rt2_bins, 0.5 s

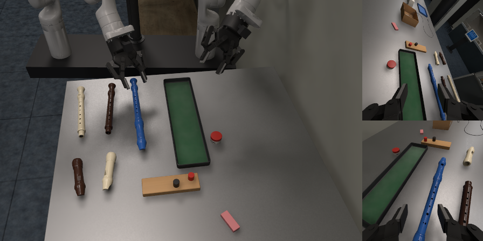R 468 50 938, 60 38 -71, 50 -87 -4, 55. L 524 296 1057, 65 -49 -58, -9 -81 59, 55. Camera 1277 170 1649, -66 3 -75, 2 100 3

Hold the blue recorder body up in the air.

0 120 124 120 136 102 66 90 157 103 122 101 140 175 90
